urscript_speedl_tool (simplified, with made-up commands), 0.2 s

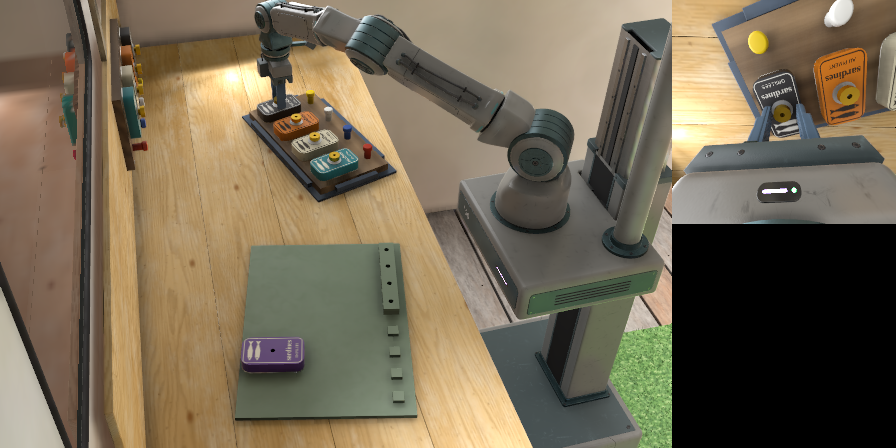R -150 1107 1722, 0 100 -1, 32 -1 -95, 34. Base. Camera 1174, -1 66 75, 100 1 0

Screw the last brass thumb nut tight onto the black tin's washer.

speedl(in_tool([-0.001, 0.001, -0.002, 0.03, -0.01, -2.22]), a=5)
rq_move(175)
set_base([0.000, 0.000, 0.00])
